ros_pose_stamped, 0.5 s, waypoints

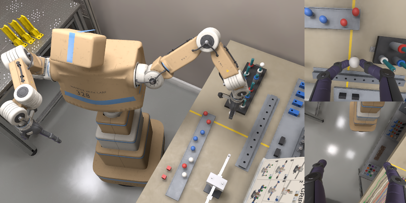R 387 -131 1257, 0 0 -100, 0 100 0, 126, tips 0 -74 146, 0 74 147. L 48 661 985, 1 0 -100, -97 24 -1, 18, tips 0 16 145, 0 -19 146. Base. Camera 778 477 2365, -48 -14 -87, -14 99 -8
right_pose: {position: {x: 0.3875, y: -0.1310, z: 1.2572}, orientation: {x: 0.000, y: -1.000, z: 0.001, w: 0.001}}
right_gripper: {position: 0.1261}
right_thumb: {thumb_x: 0.0000, thumb_y: -0.0744, thumb_z: 0.1461}
right_index: {index_x: 0.0000, index_y: 0.0737, index_z: 0.1467}
left_pose: {position: {x: 0.0477, y: 0.6611, z: 0.9853}, orientation: {x: -0.617, y: 0.787, z: -0.003, w: 0.002}}
left_gripper: {position: 0.0176}
left_thumb: {thumb_x: 0.0000, thumb_y: 0.0156, thumb_z: 0.1452}
left_index: {index_x: 0.0000, index_y: -0.0186, index_z: 0.1457}
base: {forward: 0.0000, left: 0.0000, turn_left: 0.000}

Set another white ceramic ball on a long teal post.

right_pose: {position: {x: 0.3873, y: -0.1311, z: 1.2574}, orientation: {x: 0.000, y: -1.000, z: 0.002, w: 0.001}}
right_index: {index_x: 0.0000, index_y: 0.0736, index_z: 0.1468}
left_pose: {position: {x: -0.0418, y: 0.7231, z: 0.9947}, orientation: {x: -0.580, y: 0.815, z: 0.002, w: -0.001}}
left_gripper: {position: 0.0026}
left_thumb: {thumb_x: 0.0000, thumb_y: -0.0033, thumb_z: 0.1363}
left_index: {index_x: 0.0000, index_y: 0.0105, index_z: 0.1316}
